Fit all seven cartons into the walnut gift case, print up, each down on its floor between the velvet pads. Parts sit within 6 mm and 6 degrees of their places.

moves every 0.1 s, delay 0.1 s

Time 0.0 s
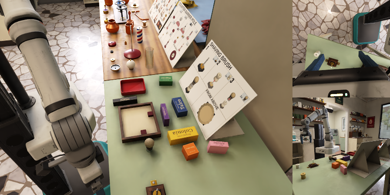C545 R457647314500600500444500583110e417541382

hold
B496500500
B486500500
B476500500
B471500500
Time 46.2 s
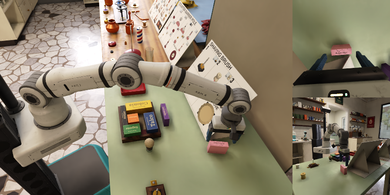C545 R573680366500600500401500510094e484602384

hold
hold
R500506500
R500513500499500500500
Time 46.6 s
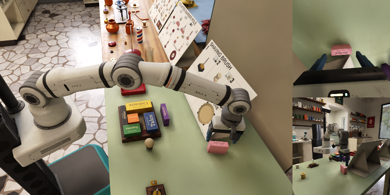C545 R573680366500600500401500510094e484602384

R500518500
R500518500
R500517500
R500515500
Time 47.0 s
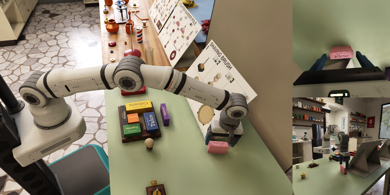C545 R573687366500600499401500510094e485605384

R500509500
hold
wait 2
R500500500500500500460
R500500500500500500460
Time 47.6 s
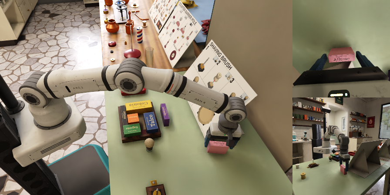C545 R573691366500600499401500510094e485607384

R499500500500500500460
R499499500500500500460
R500499500500500500460
R500499500500500500490
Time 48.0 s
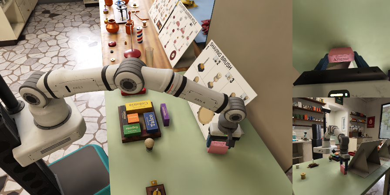C545 R573691366500600499401500510074e485607384

R500494500500500500490
R500485500500501500490
R499471500500505500500
R497457501500511500500
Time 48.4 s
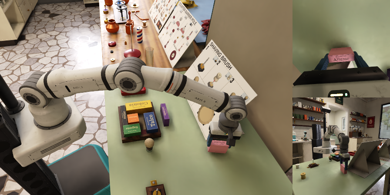C545 R573687366500600499401500511074e484604384

R486452505500516500500
R470458512500520500500
R456471518500522500500
R449485522500523500500
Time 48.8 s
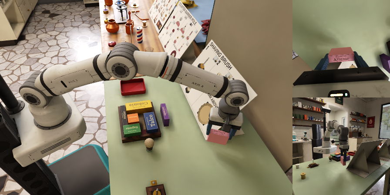C545 R565669370500600499407500536074e474582387

R446495523501523501500
R444499524501522501500
R444499523501522501500
R444500523500522501500
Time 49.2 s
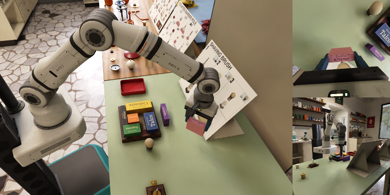C545 R545667378500600500421500561074e463567391

R444500523500523501500
R444500523501523501500
R444499523501522500500
R445500523500522500500
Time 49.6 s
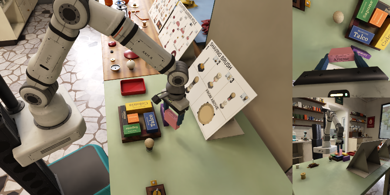C545 R519667389500600500448500586074e443551397

R447502523500522501500
R449506522501520501500
R459511517501515501500
R474515510500509500500
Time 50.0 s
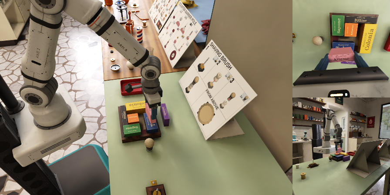C545 R499668398500600500473500596074e432545400

R488514505500504500500
hold
hold
R500499500500500500500
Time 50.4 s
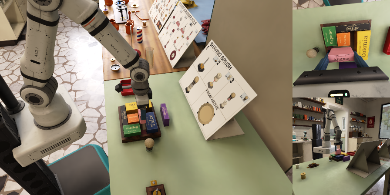C545 R492673401500600500482500598074e431544401

hold
hold
R500501499
R500503499
R500505499
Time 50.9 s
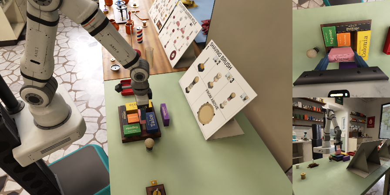C545 R492674401500600500482500598074e431544401

R500507500
R499507500
R499507500
R499506500
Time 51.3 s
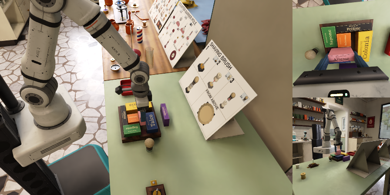C545 R491676400500600500482500598074e433545401

R500507500
R500509500
R500511501
R500512501
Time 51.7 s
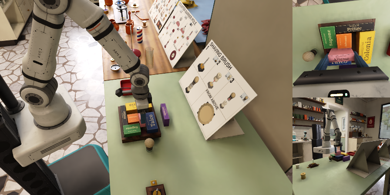C545 R491681401500600500482500598074e436547401

R499512501
R500514499
R500515498
R500510498
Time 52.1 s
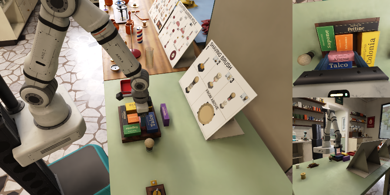C545 R491686401500600500482500598074e440549401

hold
R500500500
hold
R500500500500500500522
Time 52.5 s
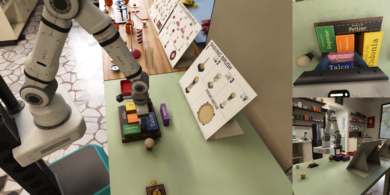C545 R491687400500600500482500598074e442550401

hold
R500499500
hold
R500497500
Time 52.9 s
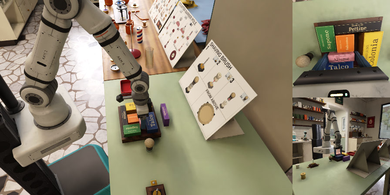C545 R491687400500600500482500598089e442550401

R500489500
R500480500
R500475500
R500477500
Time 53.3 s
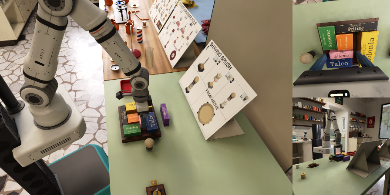C545 R491681400500600500482500598096e438548401

R500486500
R500495500
hold
hold
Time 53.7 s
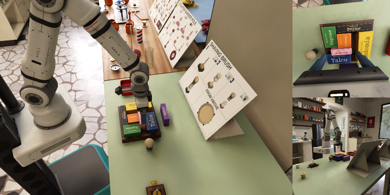C545 R491676400500600500482500598096e433545401

R509500505500501500514
R520500509
R533500515500501500500
R542500519500502500500
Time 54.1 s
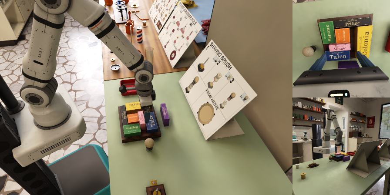C545 R497677403500600500483500599101e435547402

R547502522500503500500
R546505521500503500500
R534509516
R521511510
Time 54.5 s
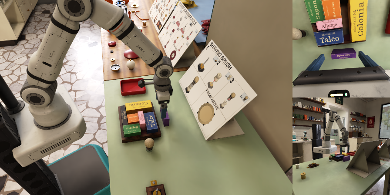C545 R517679412499600500487500599110e450556406

R510507505
hold
R500500500
hold
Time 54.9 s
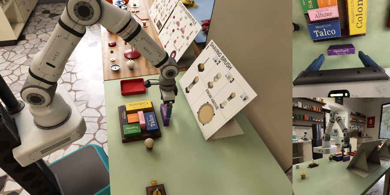C545 R520680413500600500486500599110e453558407

R500501499500501500500
R500506499
R500513499
R499517500
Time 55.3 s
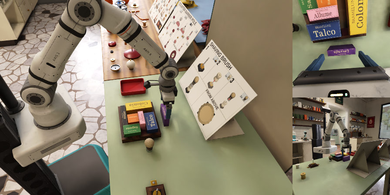C545 R520682413500600500487500599110e453558407

R499517500
R500516500500500500500
R500515500
R500509500
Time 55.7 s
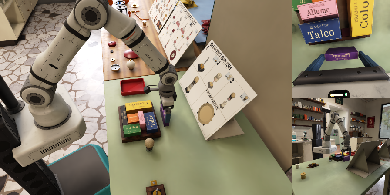C545 R519689413500600500487500599110e457561407

hold
hold
hold
R500500500500500500460
R500500500500500500460
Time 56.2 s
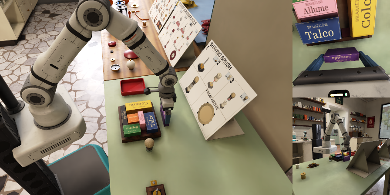C545 R519691413500600500487500599110e458562408

R500500500500500500460
R500500500500500500490
R500498500500500500490
R500490500500502500490
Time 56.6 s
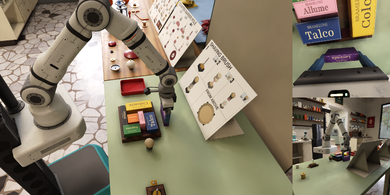C545 R519691413500600500487500599100e458562408

R500480500500506500490
R500471500500515500500
R499467500500525500500
R495467500500530500500
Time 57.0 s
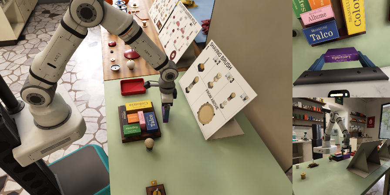C545 R519682413500600500503500600099e454559407

R489469500500531500500
R481474500500532500500
R475480500500532500500
R470487500500531500500
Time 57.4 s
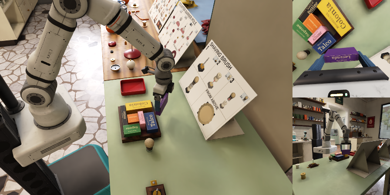C545 R514670413500600500547500588099e445552406

R468492500500531500500
R466496500500531500500
R466499500500532500500
R466502500500532500500
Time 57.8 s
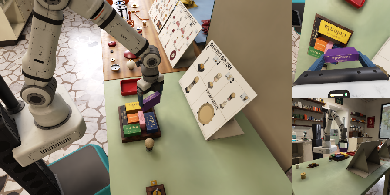C545 R498667413501600499585500553099e431545406

R468504500500530500500
R473506500500524501500
R479508499501517500500
R488507499500509500500
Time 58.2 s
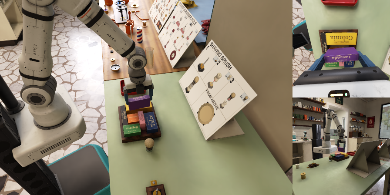C545 R488669413500600499597500523099e426542406

R496502500500503500500
hold
hold
hold
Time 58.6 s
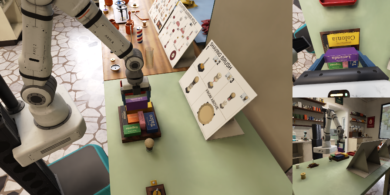C545 R486671413500600500598500518099e425542406

R500501500
R499503500
R499504500
R500504500
R500505500
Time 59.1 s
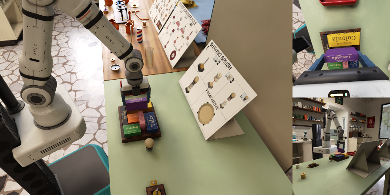C545 R486672413500600500598500518099e426543406

R500506500
R500505500
R500504500
R500504500
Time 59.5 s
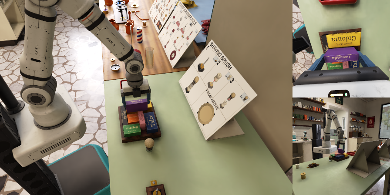C545 R486674413500600500598500518099e428543406

R500504500
R501505499
R500505499
R500505499
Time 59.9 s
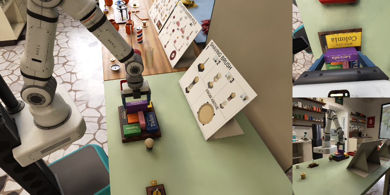C545 R486676413500600500598500518099e429544406

R500505500
R500504501
R500503501
R500503500
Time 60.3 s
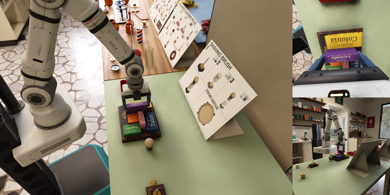C545 R486678413500600500598500518099e431545406

R500504499
R500505499
R500505500
R500505500
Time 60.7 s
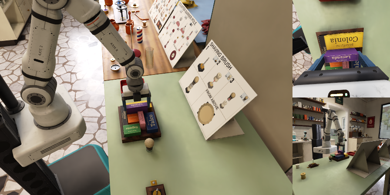C545 R486680413500600500598500518099e432545406

R499505500
R499505500
R499505500
R499505500
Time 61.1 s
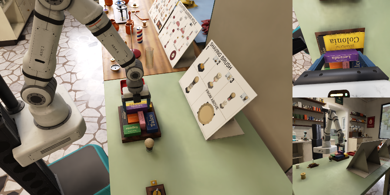C545 R486682413500600500598500518099e434546407

R499505499
R500505499
R500505500
R500505500
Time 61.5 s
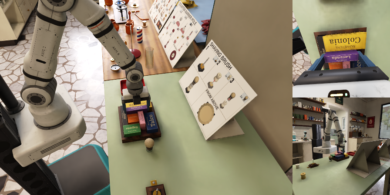C545 R485685413500600500598500518099e437547407

R500505500
R501505500
R501505500
R500503500
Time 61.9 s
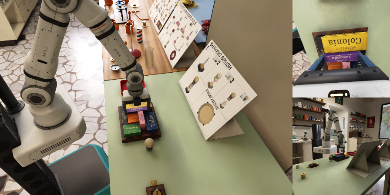C545 R486687413500600500598500518099e438548407

hold
R500500500
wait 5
R500500500500500500514
hold
hold
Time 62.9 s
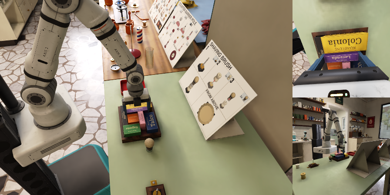C545 R486687413500600500598500518099e439549407

hold
R499496500
R500488500
R500477500
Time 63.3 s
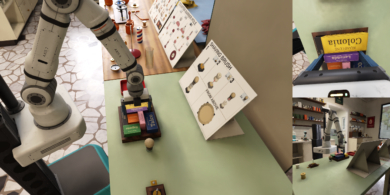C545 R486686413500600500598500518110e437548407

R500465500
R500458500
R500455500
R500460500
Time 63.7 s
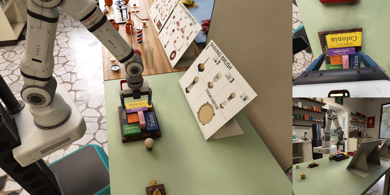C545 R486671413500600500598500518110e423542405

R500469500
R500481500
R501491500
R500498500
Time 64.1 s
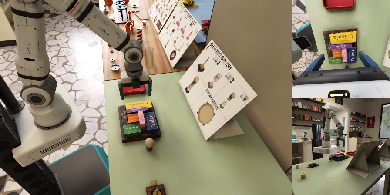C545 R486660413500600500598500518110e417540404

hold
hold
hold
hold
